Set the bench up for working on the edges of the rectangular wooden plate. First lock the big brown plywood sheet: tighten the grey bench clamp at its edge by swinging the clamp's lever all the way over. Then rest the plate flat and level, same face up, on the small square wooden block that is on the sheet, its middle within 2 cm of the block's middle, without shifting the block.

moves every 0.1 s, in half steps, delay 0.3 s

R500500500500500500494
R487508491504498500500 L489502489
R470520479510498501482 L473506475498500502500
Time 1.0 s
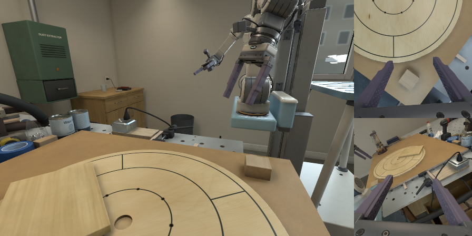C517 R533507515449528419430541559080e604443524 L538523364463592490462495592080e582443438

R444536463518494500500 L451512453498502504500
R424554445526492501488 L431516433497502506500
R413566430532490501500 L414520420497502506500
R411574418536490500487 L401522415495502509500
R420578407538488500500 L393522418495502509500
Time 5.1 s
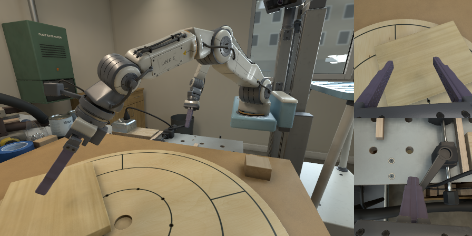C517 R510579467477584451410500543000e560461506 L433554324442579481469500595080e524487383

R425496550
R419496538
R420496528
R425498517
R431498511
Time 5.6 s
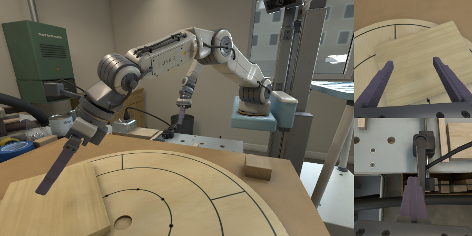C517 R500578478478584451409501542000e555464513 L433554324441579481469500595080e524487382

R436500506
R444500504
R458500502
hold
hold
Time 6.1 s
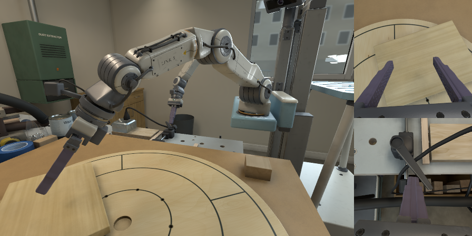C517 R488578480479584451409502541000e549470514 L433554324441579481469500595080e524487383

hold
hold
hold
hold
hold
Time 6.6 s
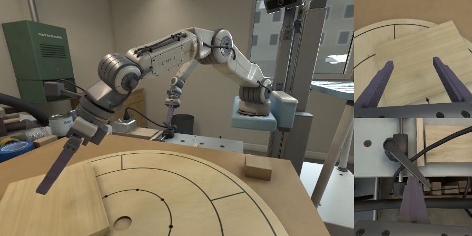C517 R485578480480585451409502541000e548471514 L433554324441579481469500595080e524487383

hold
R501492508498506500500 L494524497
R521484508493510495510 L485548495
R527472493485514487506 L479576492
R529462471478516478506 L477584492
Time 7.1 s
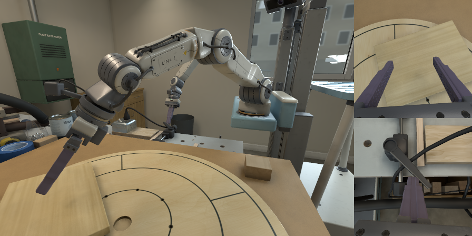C517 R485578480480585451409502541000e548471514 L433554324441579481469500595080e524487383

R525460453473518473500 L483578492
R520460442469518469504 L487564495
R522464438469518467500 L496548496
R524470435467518467505 L498544500
R526478439467518467500 L500542500
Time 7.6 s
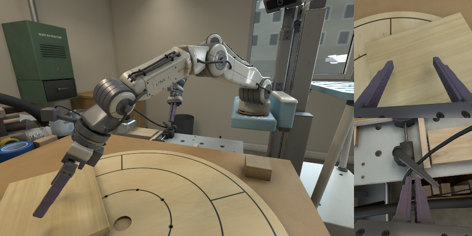C517 R489573477484581443414516548005e550469515 L429567322442579481469500595080e521498380

R526484443467518467505 L507546505
R527492445469518467500 L522552518502504498500
R527496447469518467505 L540554534501510494500
R531500447469518469500 L561554552503516490500
R533502448467520469505 L579554568503522488500
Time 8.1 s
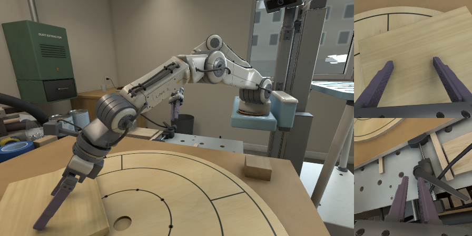C517 R494567465492568427428547551018e549470514 L429572322440577481470500595080e520501379

R533504448467520469500 L591552581503528486500
R533504448467518467505 L602548592502534484500
R531506449469518467500 L608546600502538484500
R533506448469518467505 L611542602502540484500
R533506448469518469500 L613540601502540484500
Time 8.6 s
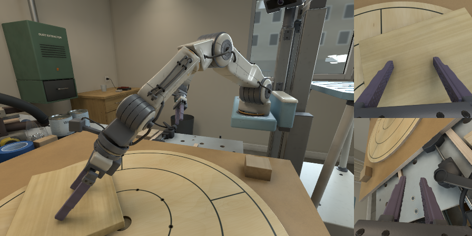C517 R501567454495551414448572546028e545474512 L437572329436576485478500597080e525488381

R531504451467518469505 L610538600500538484500
R527506453467518469500 L610534600501538486500
R524508457467518467500 L610532600499538486500
R518518462469518469500 L610530600499538488500
R513524469471518471500 L608528598499538488500
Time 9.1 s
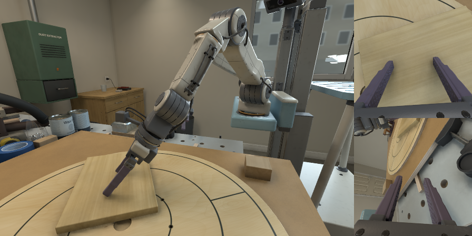C517 R508568443493532405472591532043e541481508 L457573346438578501501500600079e535473384

R506528477476514476500 L606526596499538488500
R503524486482512482500 L604524592497538488500
R499516492489506489500 L597522587497532490500
R500508496 L588520578497526490500
L582520572497520492500
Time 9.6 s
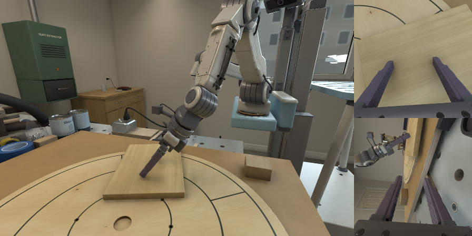C517 R512572435486513402496599513043e536492501 L478573364442580515525500597079e544464389

L575518567497518492500
L568518562497516492500
L558516553497514492500
L540516538
L524516524
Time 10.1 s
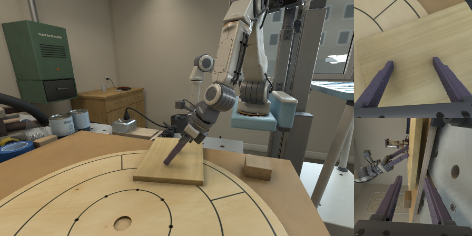C517 R512574434484508402501600508043e535496500 L494573378448582523540500592079e551457393

hold
hold
hold
R496500478 L510516515
R492500457 L512516523
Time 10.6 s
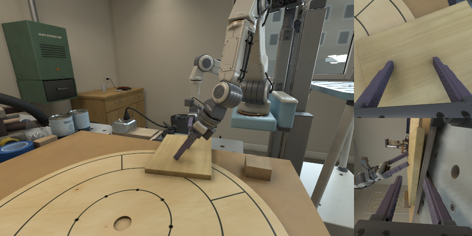C517 R512574434484509402501600509043e535496500 L501573384450583525545500589079e554455396

R489500435 L512516523
R488500425
R489500429 L505516512
R490500441500502500489 L505510512
R492500463498502500500 L505482512
R496496480492500501463 L507448505500502498500
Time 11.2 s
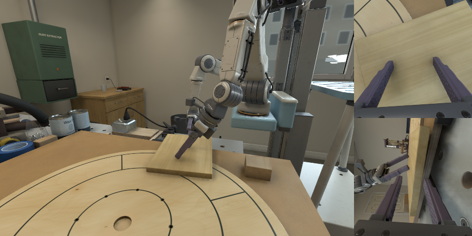C517 R510574426484509402501600509043e536497494 L502573386451583525545500589079e554454397

R499494490490500501500 L514414481
R502502498492500501500 L529402451
L549414423
R500496498 L561430403
R500478498498500500500 L566442393
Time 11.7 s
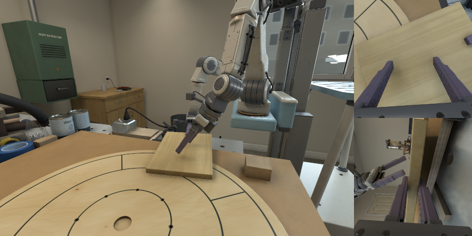C517 R509574418483505402501600505018e537500488 L503566387451584525546500589080e558451402

R502460496494498501500 L569448389
R506446479492492503500 L569450389
R512446461488486503500 L569450391
R522458434490476501500 L566452393
R528470417492470501500 L562454399
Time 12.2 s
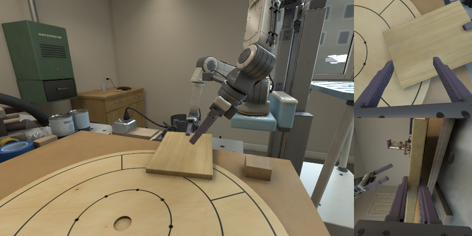C517 R509572418483505402501600505018e538498488 L515551368451584525546500589080e568448402

R528480419494472501500 L552462416
R522488436494478501500 L540472438
R512492463 L524484463
hold
R502496496
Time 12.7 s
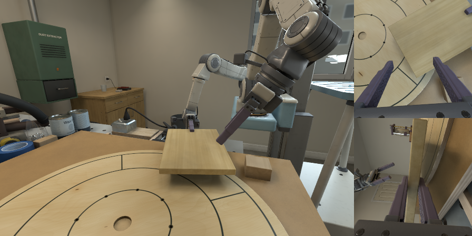C517 R513564405500502400500600502018e541497483 L528541346452584525546500589080e572452393

hold
hold
R511496493492492499500
R525496487492484499500
R544498478492472499500
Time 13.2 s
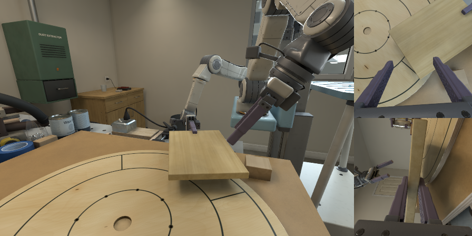C517 R515564400505502400500600502018e542498480 L531539342452584525546500589080e573453391

R556498472494466501500
R563500470494462501500
R565498467494460501500
R567498469494460499500
R567498467496460498500
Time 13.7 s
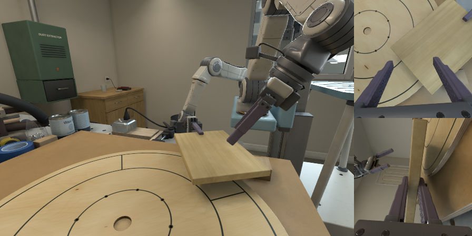C517 R522564396521500402500600500018e542501479 L531539342452584525546500589080e573453391

R565498469496460498500
R563500472496460498500 L500500500
R556502476496464496500
R546504481496470496500
R531508487496480496500
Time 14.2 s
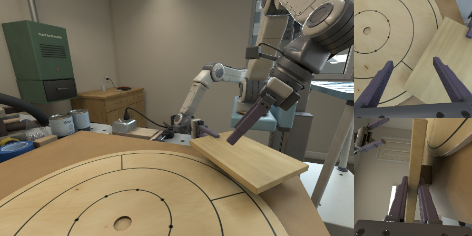C517 R536564390550501413499600500018e543507473 L531539342452584525546500589080e573453391

R521514490
R512520495496496496500
R506522497
R502516500
hold
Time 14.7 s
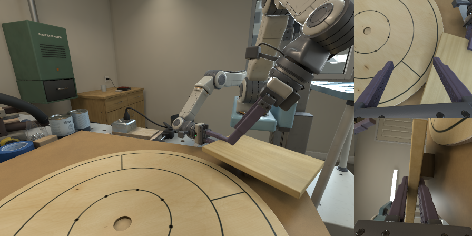C517 R543567386564500423499600500018e545516468 L531539342452584525546500589080e573453391

hold
R500500500498500498500
hold
hold
R500502500502500500510
R500500500
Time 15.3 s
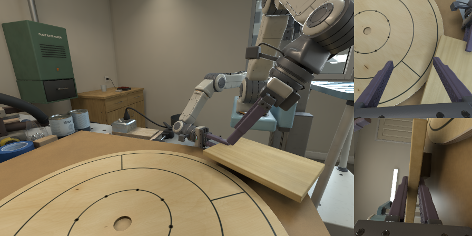C517 R544569386565499424500600499018e545520468 L531539342452584525546500589080e573453391

hold
hold
R500500500500500500512
hold
hold
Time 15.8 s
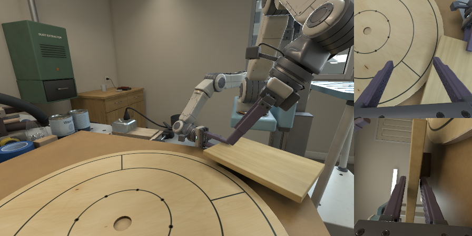C517 R544569386565500424500600500028e545519468 L531539342452584525546500589080e573453391

hold
R493500511502500502500
R477500528507500505500
R459498548511500511500
R442494566515500513500
R437480575520500516527
R437458575524500520500
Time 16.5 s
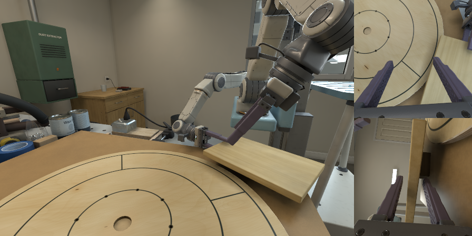C517 R543569388565501424499600501040e544519469 L531539342452584525546500589080e573453391

R444444566524498522536
R457444551520498518500
R471460533513500513500
R486478518509500507500
hold
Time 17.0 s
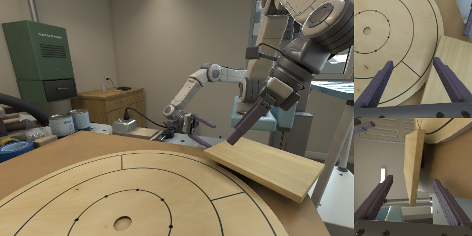C517 R531564402563519425488598515080e540506478 L531539342452584525546500589080e573453391

hold
hold
hold
hold
hold
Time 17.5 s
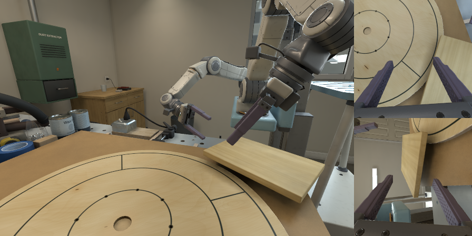C517 R527559406562528427482596521080e541500481 L531539342452584525546500589080e573453391

hold
hold
hold
hold
hold
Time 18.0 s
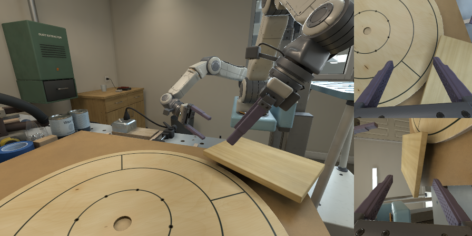C517 R527559406562528427482596521080e541500481 L531539342452584525546500589080e573453391

hold
hold
hold
hold
hold
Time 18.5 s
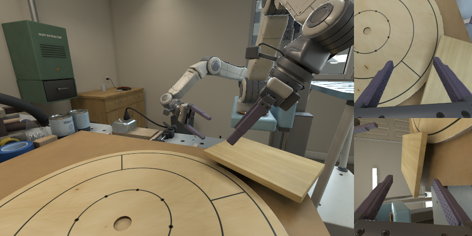C517 R527559406562528427482596521080e541500481 L531539342452584525546500589080e573453391

done
